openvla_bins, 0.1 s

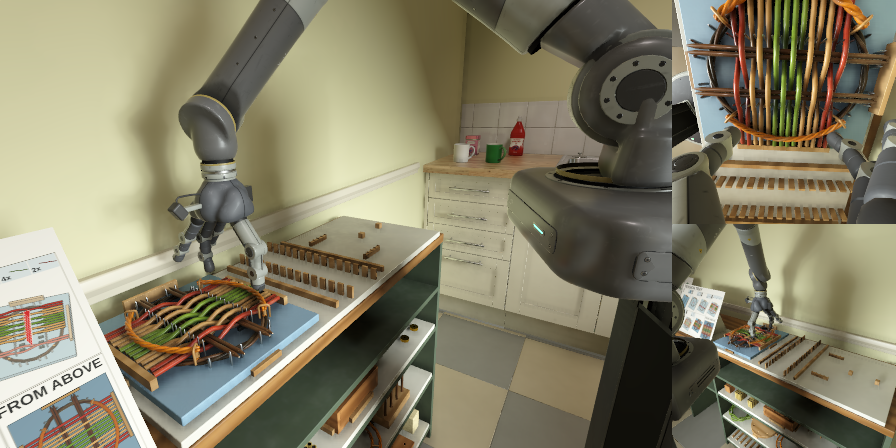R -199 87 683, 3 95 30, -82 -15 56, 117, tips 0 -71 176, 30 124 157, 0 70 178, -30 122 159. Base. Camera 390, -4 -95 -31

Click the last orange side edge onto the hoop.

121 131 119 125 127 131 195 128 128 128 128 128 128 128 128 128 128 128 128 128 128 128
